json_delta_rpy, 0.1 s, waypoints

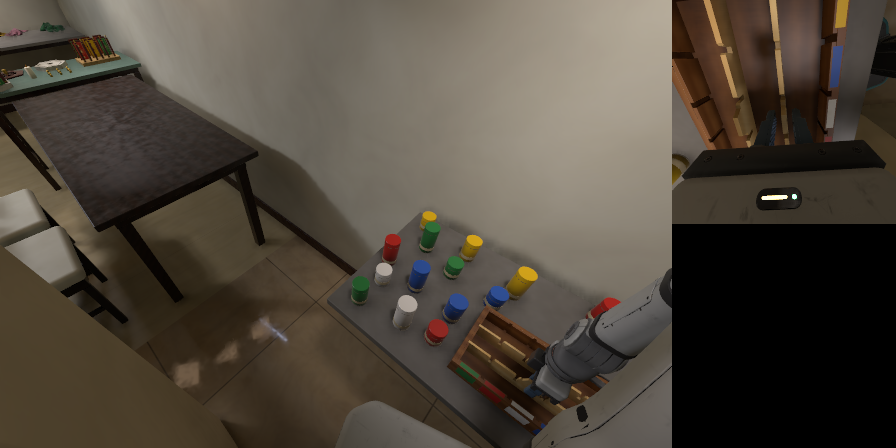R 370 -136 52, 0 -1 -100, -95 31 0, 22. Base. Camera -2 184 773, 64 30 -71, 42 -91 0

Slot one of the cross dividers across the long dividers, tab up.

{"arm": {"position": {"x": 3.9, "y": -47.8, "z": 52.6}, "rotation": {"roll": 0.3, "pitch": 0.3, "yaw": 0.0}}, "base": {"forward": 0.9, "left": 0.0, "turn_left": 0.0}}
